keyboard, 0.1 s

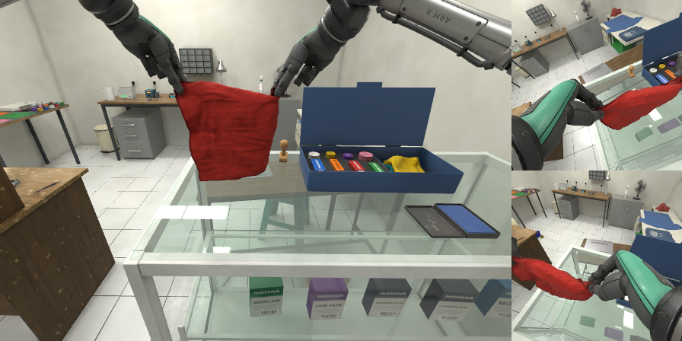R 49 75 515, -54 84 1, 2 0 100, 0, tips 15 34 125, 24 47 125, 6 47 124, -10 43 56, -22 42 51. L -160 69 508, 34 94 0, 0 0 -100, 0, tips 16 -40 125, 24 -50 126, 6 -49 126, -10 -43 56, -22 -41 51. Base. Head 0 23. Camera 365, 0 46 89, 100 0 0

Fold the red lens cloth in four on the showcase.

-
